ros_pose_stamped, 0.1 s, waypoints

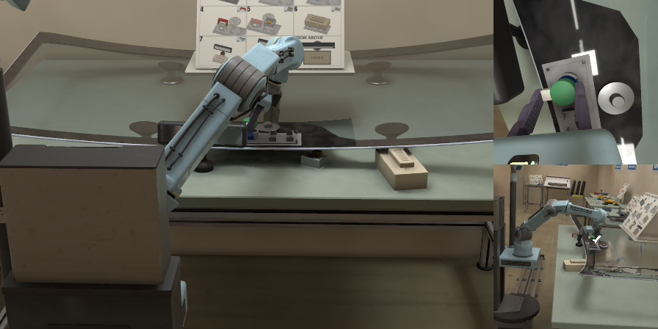R 598 -235 954, 0 44 -90, 100 0 0, 48. Base. Camera -1383 -354 1632, 92 6 -38, 6 -100 -1
pose: {position: {x: 0.5978, y: -0.2354, z: 0.9539}, orientation: {x: -0.689, y: -0.688, z: -0.162, w: 0.161}}
gripper: {position: 0.0484}
base: {forward: 0.0000, left: 0.0000, turn_left: 0.000}

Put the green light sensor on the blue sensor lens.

pose: {position: {x: 0.5973, y: -0.2351, z: 0.9497}, orientation: {x: -0.691, y: -0.687, z: -0.161, w: 0.160}}
gripper: {position: 0.0404}
base: {forward: 0.0000, left: -0.0004, turn_left: 0.000}
